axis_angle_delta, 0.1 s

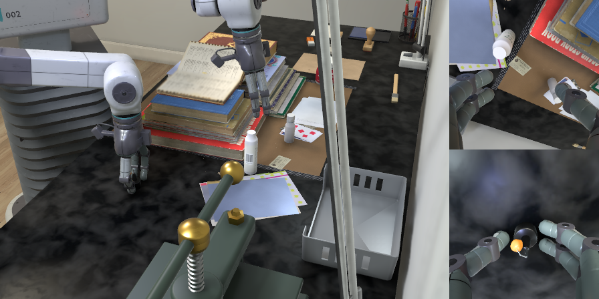R 582 85 19, 0 0 -100, -82 57 0, 33, tips 0 -26 146, 12 25 147, -12 25 147. L 608 374 167, 5 16 -98, -95 31 0, 70, tips 0 44 145, 12 -43 147, -12 -43 147. Camera 1536 -128 724, -76 35 -55, 41 91 0

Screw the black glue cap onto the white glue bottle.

right position: 0.0 0.0 0.0; gripper: 2.4; thumb: 0.0 0.5 0.0; index: 0.0 -0.5 0.0; middle: 0.0 -0.5 0.0
left position: 0.0 0.0 0.0; gripper: 7.0; thumb: 0.0 0.0 0.0; index: 0.0 0.0 0.0; middle: 0.0 0.0 0.0
